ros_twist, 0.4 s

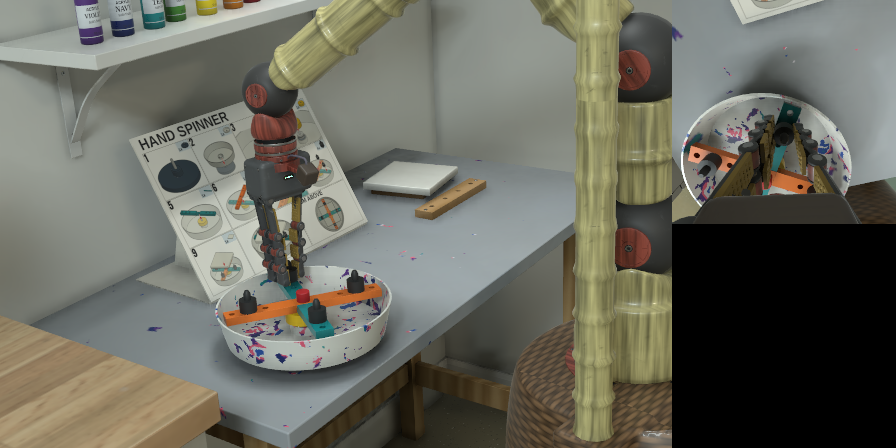R 513 202 91, -3 2 -100, -8 -100 -2, 24. Base. Camera -615 1110 703, 70 -63 -35, -69 -72 -8

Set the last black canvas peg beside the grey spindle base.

twist: {linear: {x: -0.001, y: -0.003, z: -0.004}, angular: {x: -0.05, y: 0.04, z: -2.06}}
gripper: {position: 0.000}
cmd_vel: {linear: {x: 0.000, y: 0.000}, angular: {z: 0.000}}
